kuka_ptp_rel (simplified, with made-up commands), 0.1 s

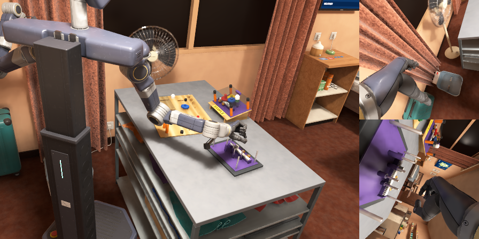R joints 41 30 69 87 40 -74 -154, 230 -724 139, 16 -91 -38, 98 19 -3, 5, tips 18 33 108, 18 62 110, 7 43 74, -10 41 66, -22 40 59. L joints 93 67 -43 99 75 -100 -10, 367 495 325, 0 0 -100, -100 0 0, 96, tips 15 12 123, 21 -106 124, 4 -106 125, -13 -107 122, -28 -104 102. Torso joints 661. Base. Camera -1013 -669 924, 84 19 -52, 28 -96 10

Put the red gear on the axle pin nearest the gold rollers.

R: GRIP(42.6)
R: SET_thumb({thumb_x -1.0, thumb_y -14.7, thumb_z 4.0})
R: SET_index({index_x -1.3, index_y 17.3, index_z 2.8})
